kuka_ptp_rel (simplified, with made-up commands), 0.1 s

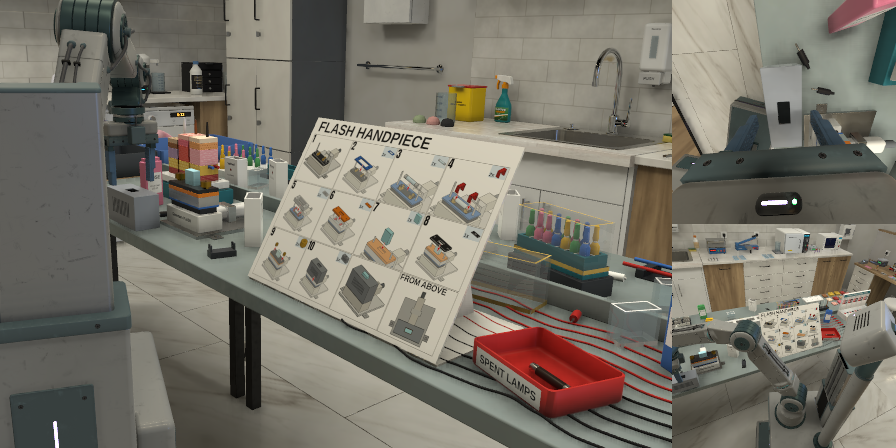R joints 19 30 8 79 -4 72 -32, 607 -135 102, -1 0 -100, 37 -93 -1, 75. Torso joints 402. Base. Camera -893 -51 384, 91 -34 -25, -34 -94 2

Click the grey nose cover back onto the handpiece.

PTP_REL {A1 0.01, A2 0.16, A3 -0.02, A4 0.42, A5 -0.02, A6 -0.57, A7 0.01}
